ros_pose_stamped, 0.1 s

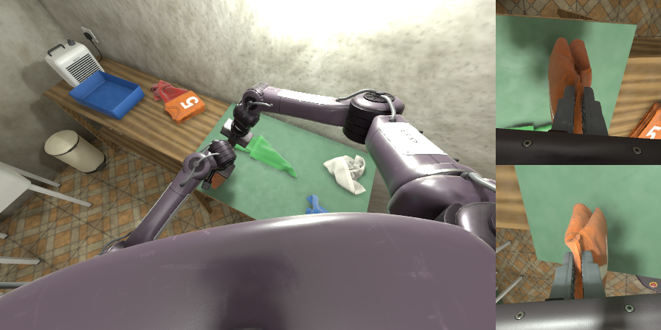R 557 -13 223, 13 33 -94, -55 -76 -34, 8. L 456 61 222, 27 23 -93, 55 76 35, 8. Base. Head -10 62. Camera 120 -12 866, 46 -8 -88, -17 -99 0
right_pose: {position: {x: 0.5575, y: -0.0133, z: 0.2228}, orientation: {x: -0.938, y: 0.295, z: -0.013, w: 0.179}}
right_gripper: {position: 0.0075}
left_pose: {position: {x: 0.4560, y: 0.0611, z: 0.2221}, orientation: {x: 0.312, y: 0.933, z: 0.154, w: 0.094}}
left_gripper: {position: 0.0076}
base: {forward: 0.0000, left: 0.0000, turn_left: 0.000}
head: {pan: -0.173, tilt: 1.081}

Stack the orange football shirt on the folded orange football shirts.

right_pose: {position: {x: 0.5569, y: -0.0131, z: 0.2236}, orientation: {x: -0.938, y: 0.295, z: -0.013, w: 0.179}}
left_pose: {position: {x: 0.4560, y: 0.0610, z: 0.2234}, orientation: {x: 0.312, y: 0.933, z: 0.155, w: 0.094}}
left_gripper: {position: 0.0057}
head: {pan: -0.171, tilt: 1.081}
